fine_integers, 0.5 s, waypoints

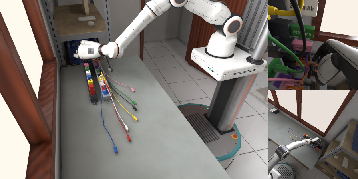R 860 -311 113, 13 -89 -44, 98 5 20, 5, tips 25 48 155, 25 86 157, 9 62 104, -14 57 93, -31 56 81. Base. Camera 882 820 651, -25 -76 -61, -95 31 0
85962,-31141,11266,15470,14378,-7442,456,2466,4799,15501,2520,8599,15689,914,6172,10382,-1409,5657,9259,-3050,5589,8118,0,0,0

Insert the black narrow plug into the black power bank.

83893,-24014,16523,15803,15150,-6772,715,2466,4610,15494,2542,8751,15658,915,6171,10527,-1413,5755,9406,-3050,5589,8418,-2,0,1
